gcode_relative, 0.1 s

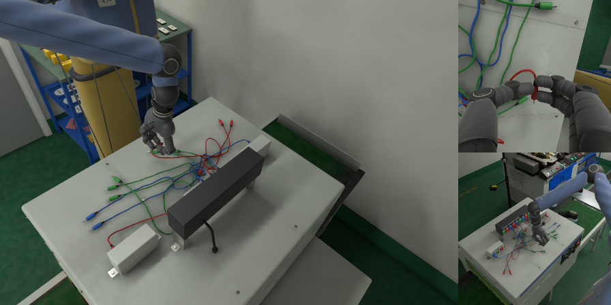R 666 -244 72, -19 -7 -98, -98 -4 19, 2, tips 0 -13 159, 15 10 161, -15 14 161. Base. Camera 1302 -660 887, -41 54 -74, 73 68 9

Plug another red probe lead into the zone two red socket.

G91 G1 X6.7 Y-8.3 Z0.8 A0.0 B0.1 C-9.8 S0.6
